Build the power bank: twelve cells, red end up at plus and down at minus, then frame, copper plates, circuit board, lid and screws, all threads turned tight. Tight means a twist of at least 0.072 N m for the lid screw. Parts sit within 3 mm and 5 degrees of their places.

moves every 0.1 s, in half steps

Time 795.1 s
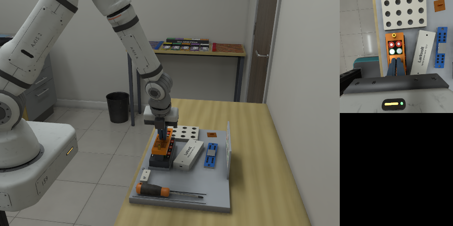C526 R494638484504595531599500487002e446504450

R500502500
R500500500498500499510
R500500500498500499508
R498500499500500500500
hold
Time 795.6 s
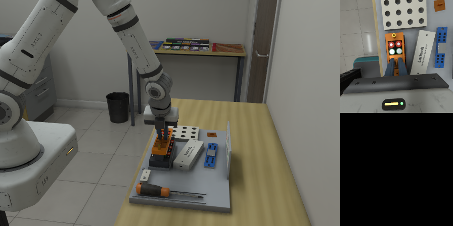C526 R494638484504595530599500486010e445504450

R501498498
R502484501
R507470504498500499517
R530476524494498500500
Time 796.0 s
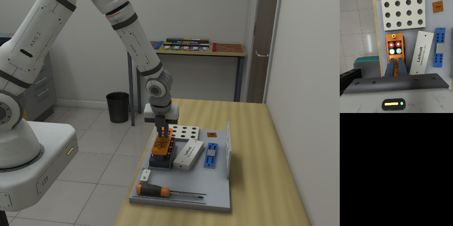C526 R495635484504595530599500486010e444502450

R560496549489496501500
R580516566487496502500
R585526569485494501500
R583528569485494501500
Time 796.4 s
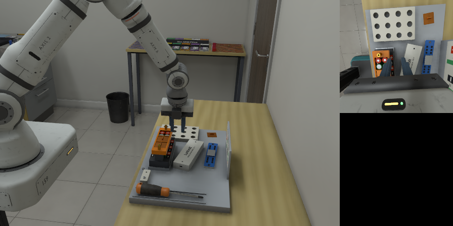C526 R510637496502598521599500490027e451511459

R585530569485494500500
R585530569485496500500
R585528567485496500500
R585528567485494500500
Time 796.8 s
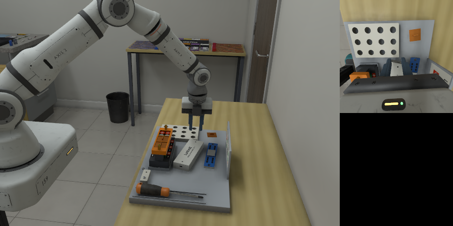C526 R528643510500599510600500494027e462528470

R583528569485494500500
R573530561487496500500
R558532548492496499500
R535532528496498499500
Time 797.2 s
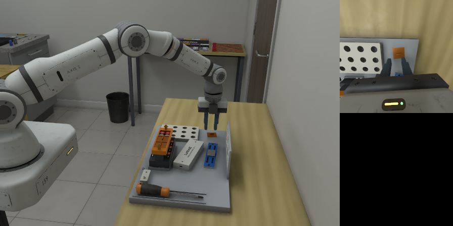C526 R543649522499600501600501497027e470553479

R515526511
R503514503
R502504501
hold
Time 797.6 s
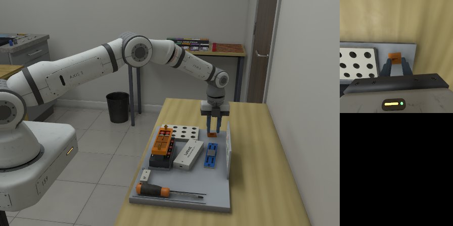C526 R545653524500600500600500497027e472558480

hold
hold
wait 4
R494504500498500499500
R492508499
